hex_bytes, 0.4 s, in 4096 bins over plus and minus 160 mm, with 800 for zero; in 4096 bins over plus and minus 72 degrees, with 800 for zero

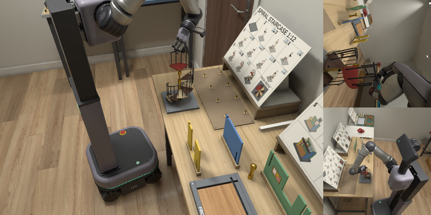R 30 620 1046, -54 82 -20, -10 -30 -95, 0, tips 15 31 90, 17 42 92, 5 37 56, -9 35 50. Base. Camera 856, -3 67 74, 100 5 0

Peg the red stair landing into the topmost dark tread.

80B7FD821800800800FFF800800800800800800800800800800800800800800800
